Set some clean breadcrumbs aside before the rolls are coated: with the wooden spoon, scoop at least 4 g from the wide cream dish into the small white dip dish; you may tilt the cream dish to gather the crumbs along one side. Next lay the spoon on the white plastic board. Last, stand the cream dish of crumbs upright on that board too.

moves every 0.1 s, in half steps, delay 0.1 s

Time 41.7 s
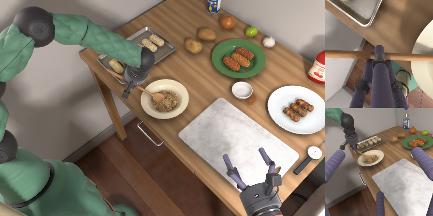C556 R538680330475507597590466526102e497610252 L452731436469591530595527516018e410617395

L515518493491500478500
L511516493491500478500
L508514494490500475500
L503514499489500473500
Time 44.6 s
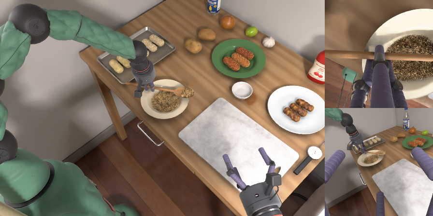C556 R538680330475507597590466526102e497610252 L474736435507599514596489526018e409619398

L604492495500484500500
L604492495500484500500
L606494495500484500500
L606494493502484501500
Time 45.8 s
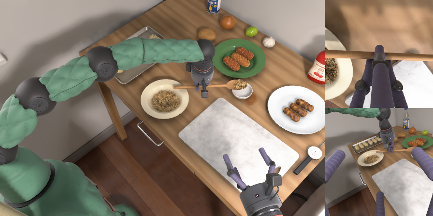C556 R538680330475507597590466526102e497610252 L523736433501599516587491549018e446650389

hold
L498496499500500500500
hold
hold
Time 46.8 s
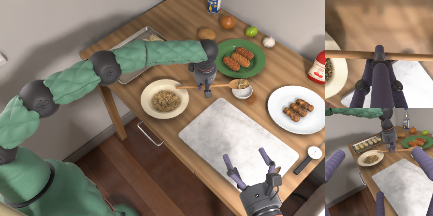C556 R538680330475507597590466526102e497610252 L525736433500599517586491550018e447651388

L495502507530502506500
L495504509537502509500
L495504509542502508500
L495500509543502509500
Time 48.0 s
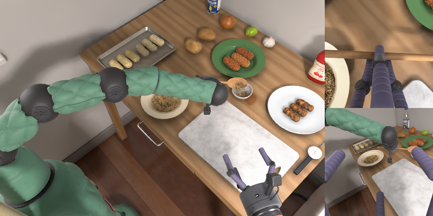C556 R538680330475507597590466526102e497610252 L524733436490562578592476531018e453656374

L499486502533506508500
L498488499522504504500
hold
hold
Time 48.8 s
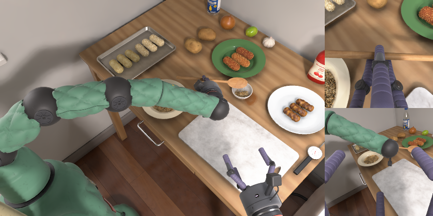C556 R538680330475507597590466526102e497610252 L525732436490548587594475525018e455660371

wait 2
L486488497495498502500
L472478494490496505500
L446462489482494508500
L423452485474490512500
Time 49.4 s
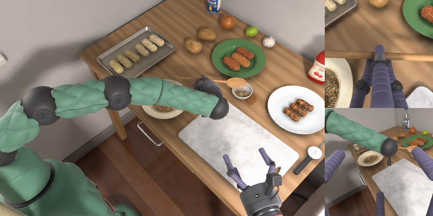C556 R538680330475507597590466526102e497610252 L522730436488551585594477527018e453654372

L399450481469488515500
L384452480467486516500
L376458479466486518500
L373458480466486518500
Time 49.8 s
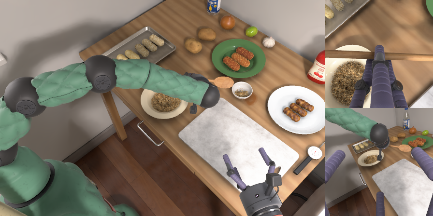C556 R538680330475507597590466526102e497610252 L506722433479563574593490535018e443636377

L373460482465486520500
L374462485465484520500
L376462485465484520500
L375464487466486518500
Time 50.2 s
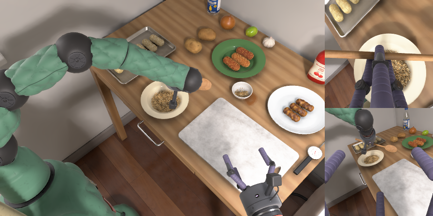C556 R538680330475507597590466526102e497610252 L485716430466574559590508542018e431622381

L374464489466486518500
L376466490466486518500
L378470490466486518500
L379478493469486516500
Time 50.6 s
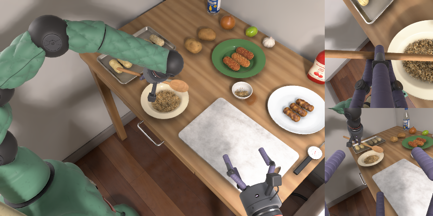C556 R538680330475507597590466526102e497610252 L464710428455579541585526545018e418613385

L383488494471488515500
L389494495476490515500
L411498494481492510500
L436498494487494508500
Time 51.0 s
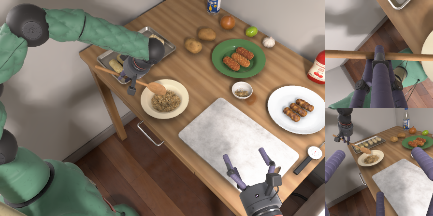C556 R538680330475507597590466526102e497610252 L444709427445580524579540545018e408609389

L465498498
hold
L494498500
hold
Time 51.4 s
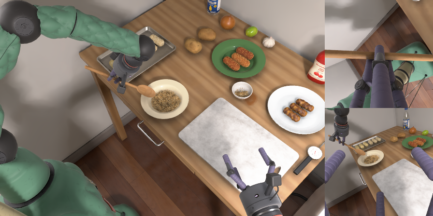C556 R538680330475507597590466526102e497610252 L439709426443580520577544545018e406609389

hold
L498510499501500503500
L500524500
L504536499501502504500
L508538501
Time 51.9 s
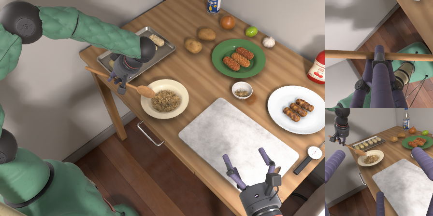C556 R538680330475507597590466526102e497610252 L439711426442579520577545545018e409611390

L513534498
L518530498501500498500
L522526499499500496500
L522526499500500494500
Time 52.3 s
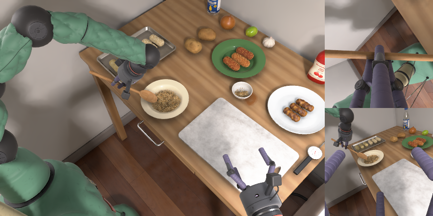C556 R538680330475507597590466526102e497610252 L442718426441578520577546545018e413616391

L520528499499500491500
L518530498500500487500
L513532498500500483500
L511534498499500478500
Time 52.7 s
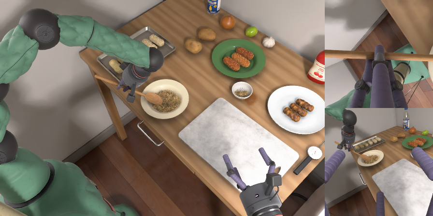C556 R538680330475507597590466526102e497610252 L446723426445581520579542545018e414618392

L511534500498500476500
L513532500498500476500
L515530499498500476500
L516526497498500476500
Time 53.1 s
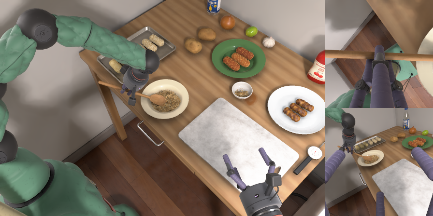C556 R538680330475507597590466526102e497610252 L448729426457588519584531545018e412617393

L518522498498500476500
L515518499498500476500
L513514500499500474500
L509514499497502471500
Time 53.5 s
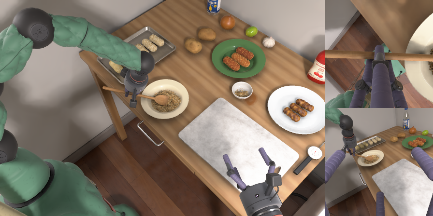C556 R538680330475507597590466526102e497610252 L451734426470594518587520544018e409617393

L504514499498502470500
L500516500497500467500
L494514500497500467500
L491510501498500470500
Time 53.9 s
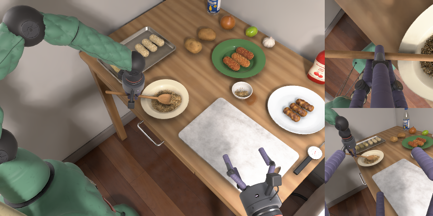C556 R538680330475507597590466526102e497610252 L453737425487598517590504544018e402614393

L489502500499500474500
L489494500499500478500
L490488499500500483500
L492488499498500487500
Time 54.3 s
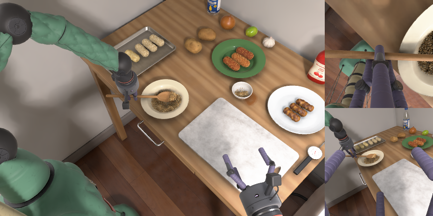C556 R538680330475507597590466526102e497610252 L451738426502599516589491544018e395612393

hold
hold
hold
hold
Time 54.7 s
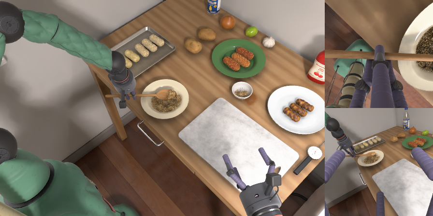C556 R538680330475507597590466526102e497610252 L451737426506599515589487544018e393611393

hold
hold
hold
hold
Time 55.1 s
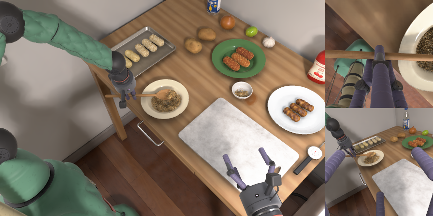C556 R538680330475507597590466526102e497610252 L451737426506599515589487544018e393611393

hold
hold
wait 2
L504496501
L515496501
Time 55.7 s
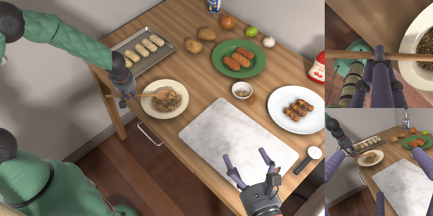C556 R538680330475507597590466526102e497610252 L451737426506599515589487544018e393611393

L535496504
L554496504500498500500
L576494508
L590494509501498503500
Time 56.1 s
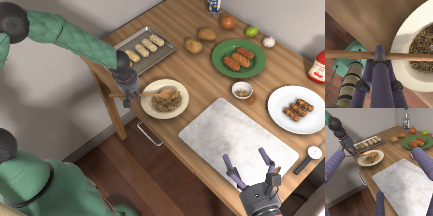C556 R538680330475507597590466526102e497610252 L457737426506599515589488545018e399613394

L602494511502498501500
L607494510502498501500
L609494509500496500500
L609492509
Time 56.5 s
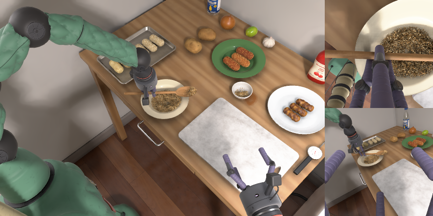C556 R538680330475507597590466526102e497610252 L475736428504599516588489546018e412620394

L609494509500498500500
L609494511500498500500
L610494512500498500500
L610494512500496500500
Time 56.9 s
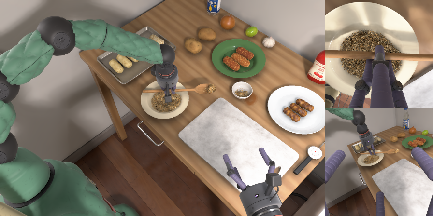C556 R538680330475507597590466526102e497610252 L495736430502599515588490547018e426629393

L607496510
L603498509502498501500
L590498509502498501500
L576498508
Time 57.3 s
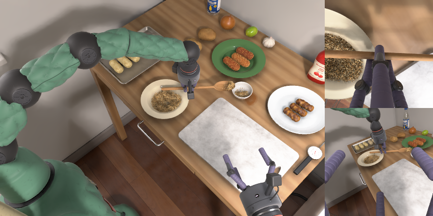C556 R538680330475507597590466526102e497610252 L514735432501599515587492549018e440643390

L553498506
L533498503
L515496501
hold
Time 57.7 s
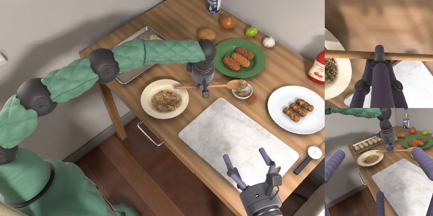C556 R538680330475507597590466526102e497610252 L524736433501599516587492549018e446651388

hold
hold
hold
hold
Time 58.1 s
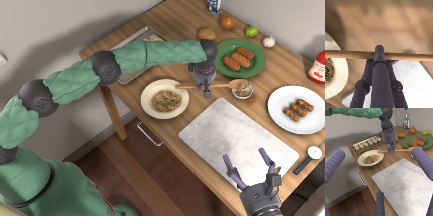C556 R538680330475507597590466526102e497610252 L524736433501599516587491549018e446651388

L497498503510500501500
L496500505520500505500
L495502507530500506500
L495504509537500509500
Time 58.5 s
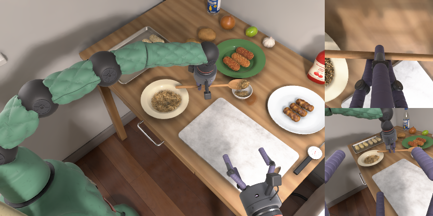C556 R538680330475507597590466526102e497610252 L524736433499597525587489548018e447651386

L497502509542500508500
L495502507543502509500
L497494508543504509500
L495488507543504511500
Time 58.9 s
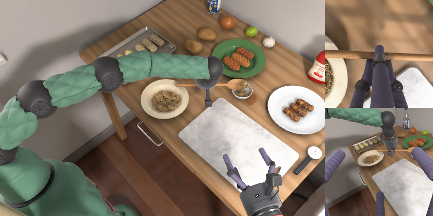C556 R538680330475507597590466526102e497610252 L524737435494588548588482544018e449652381

L497484508543504511500
L496484505543504509500
L497484503543506509500
L499482504543506509500
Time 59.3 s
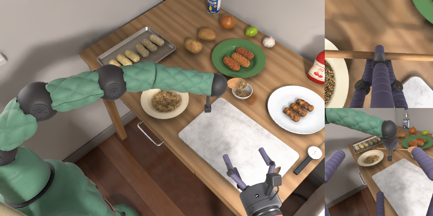C556 R538680330475507597590466526102e497610252 L524735436490572569590477536018e451655376

L499482502543506511500e520530475
L499484502541506510500e517536476
L499486502533506508500e512528483
L498488499522504504500e507522487
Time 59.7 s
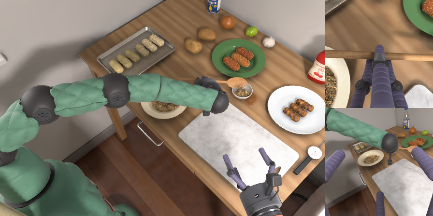C556 R538680330475507597590466526102e497610252 L524733437489553584593475527018e454659372

hold
hold
L497496501502500501500
hold
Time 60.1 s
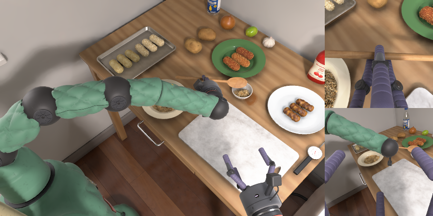C556 R538680330475507597590466526102e497610252 L525732437490549587593475525018e454660371

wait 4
L496496501
hold
L496494501
hold
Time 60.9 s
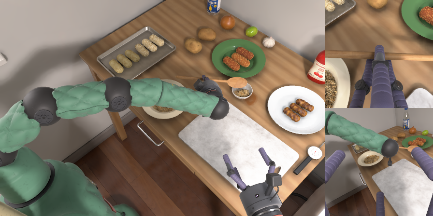C556 R538680330475507597590466526102e497610252 L525732437490549587594475525018e454660371

hold
hold
R492500499500500494500 L498492493494500498500
R488504498498500487490 L500486483486500497500
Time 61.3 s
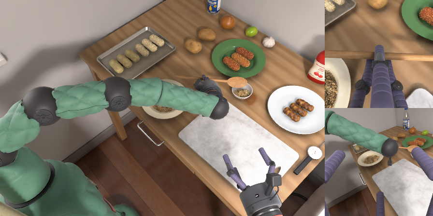C556 R538680330475507597590465526102e497610252 L525732437490549587593475525018e454660371

R480512495496500475500 L503482463472498494500
R475518493493500466483 L503482444462498493500
R470524494491502459500 L507490426457496491500
R468526495490502456476 L509498414455496490500
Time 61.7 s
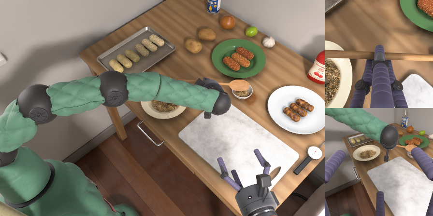C556 R534683329477514596583451527090e494608251 L526729428491565576592477531018e453651370

R468526495491502454500 L511508409453496490500
R468526495491500454493 L512510407453496490500
R469526493492500452500 L513510405451498489500
R469526493492500452491 L513512405451498489500
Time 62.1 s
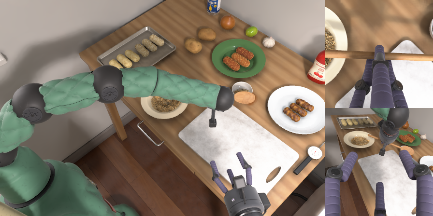C556 R529689328484525595566431529070e488604250 L528732412494583555590481538018e452644368

R469526493491500454500 L511512404453496490500
R466526494491502454491 L513514405453496490500
R469526493491502454500 L511522409458498492500
R469526493491502454492 L511532417464498494500
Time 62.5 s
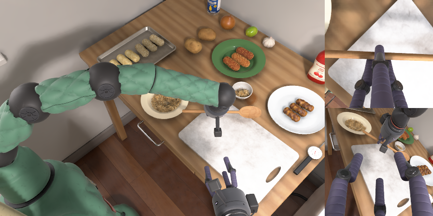C556 R524694327493533594545417533054e482602249 L531735396498595530589487545018e452641368

R469526493491500454500 L509544427472498494500
R469526493491500454492 L507550439480498497500
R470526494491500454500 L505548457488500498500
R470524494490502456496 L501538475492500497500
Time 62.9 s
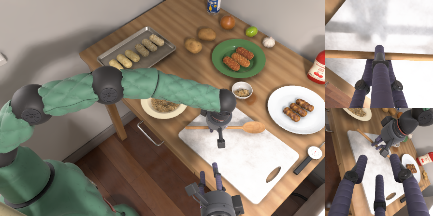C556 R520699325503538592521409537040e477600249 L533743385500598517588492547018e453645366

R476518496493502466500 L498526489
R482510498494500475500 L497514497
R488504498 L496508499
L498502499
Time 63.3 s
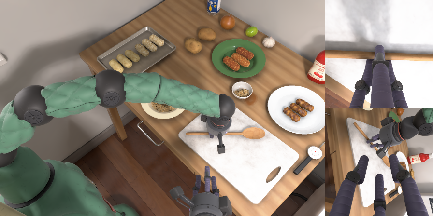C556 R516702325510541591505409540037e473600249 L533747383501599516588492547018e454647366

hold
hold
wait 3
R495494502
R495492502
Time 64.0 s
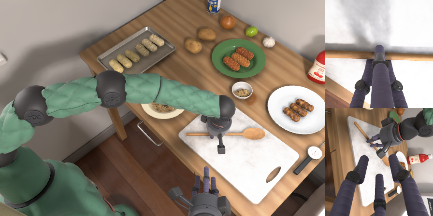C556 R516702325510541591505409541037e473600249 L533747383501599516588492547018e454648366

hold
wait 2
L498496499500500500510
hold
hold
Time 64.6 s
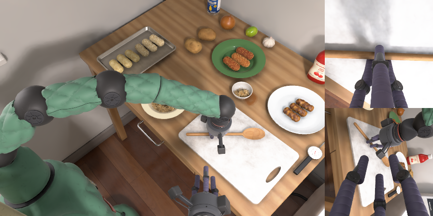C556 R516701325510541591505409541037e472600249 L533747383500599516588492547018e454648366

L496496501
hold
L496496501
hold
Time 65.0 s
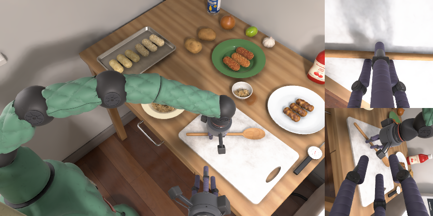C556 R516701325510541591505409541037e472600249 L533747383500599516588492547028e454648366

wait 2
L498494499
hold
L496488501
L493480502
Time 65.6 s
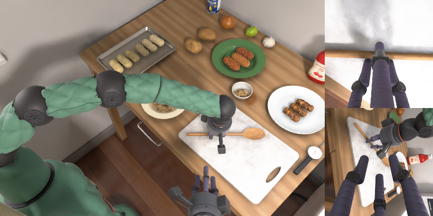C556 R516701325510541591505409541037e472600249 L533747383500599516588492547028e454647366

L490460505
L485438507
R490502509501500498500 L473422516501502498500
R484510522503498499500 L459418526503506497500
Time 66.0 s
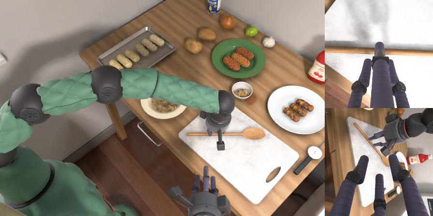C556 R516702325510541591505409540037e472600249 L531738384501599516588492547028e451640367

R472526549504496499500 L441418541506510496500
R460540575506492500500 L422420553506514494500
R449552596509490499500 L409422563509518493500
R443558605511488500500 L402424567509520493500
